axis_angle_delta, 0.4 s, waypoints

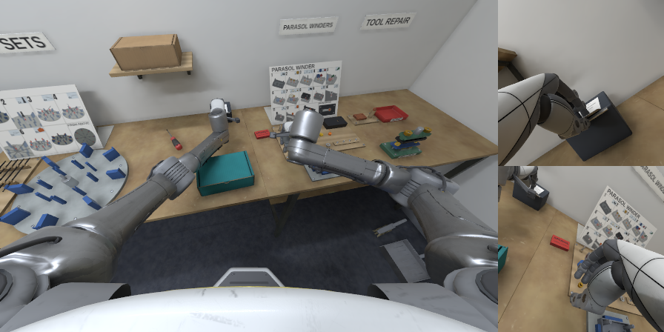R 617 -146 137, 7 0 -100, 100 -6 7, 26, tips 15 30 134, 25 72 135, 6 72 135, -11 72 132. L 935 154 80, 58 11 -81, -79 -14 -59, 1, tips 18 -44 134, 24 -61 135, 7 -62 136, -12 -59 132. Base. Head 0 52. Camera 131 -1 622, 62 0 -79, 0 -100 0

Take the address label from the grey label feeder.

right position: 0.1 0.0 0.0; rotation: -0.89 0.46 -0.07 0.1; gripper: 2.6; thumb: 0.0 0.0 0.0; index: 0.0 0.1 0.0; middle: 0.0 0.0 0.0; ring: 0.0 0.0 0.0
left position: -0.6 -0.2 0.1; rotation: -0.43 0.83 0.34 0.3; gripper: 0.0; thumb: 0.0 -0.9 -0.3; index: -0.1 0.6 -0.2; middle: -0.1 0.7 -0.3; ring: 0.0 0.3 -0.1
base: 0.0 0.0 0.0
